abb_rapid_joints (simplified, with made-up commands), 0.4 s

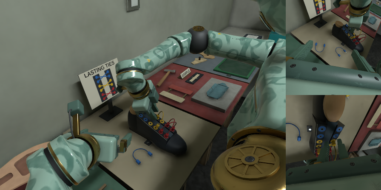R joints 109 -3 -99 80 -129 136 8, 449 1 111, -13 -40 -91, 43 -85 31, 23. L joints 74 93 -63 135 -75 40 -41, 436 230 191, 43 -73 -54, -86 -51 0, 110. Torso joints 230. Base. Camera 127 432 549, 55 -63 -55, -77 -64 -3
T_ROB_R: MoveAbsJ [109.0,-3.4,-98.8,79.8,-128.7,135.7,7.8], v10, fine, tool0;
T_ROB_R: g_MoveTo 23.4;
T_ROB_L: MoveAbsJ [74.3,92.9,-63.1,135.3,-75.1,39.8,-41.1], v10, fine, tool0;
T_ROB_L: g_MoveTo 110.0;
Set_torso [229.9];
Set_base [0.0,0.0,0.0];

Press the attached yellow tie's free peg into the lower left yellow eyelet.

T_ROB_R: MoveAbsJ [108.2,-7.8,-95.2,79.0,-132.4,136.1,10.7], v100, fine, tool0;
T_ROB_L: MoveAbsJ [74.2,92.8,-63.3,135.3,-75.1,39.7,-41.2], v10, fine, tool0;
Set_torso [230.9];
Set_base [0.1,0.1,0.0];
